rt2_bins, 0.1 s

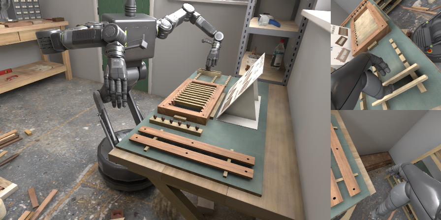R 590 -334 987, 0 0 -100, 91 -41 0, 96, tips 15 -12 123, 21 106 124, 4 106 125, -13 107 122, -28 104 102. L 187 548 855, -4 6 -100, -51 86 7, 28, tips 15 -25 124, 24 -68 125, 7 -68 125, -10 -40 66, -22 -39 60. Base. Camera 1270 -648 1333, -70 53 -47, 58 81 5

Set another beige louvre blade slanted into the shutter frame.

0 128 128 128 128 128 128 0 128 128 128 128 128 128 128 128 128 128 128 128 128 128 128 129 128 128 128 128 128 178 128 128 128 128 128 128 128 128 128 128 128 128 128 128 128 128 128 128
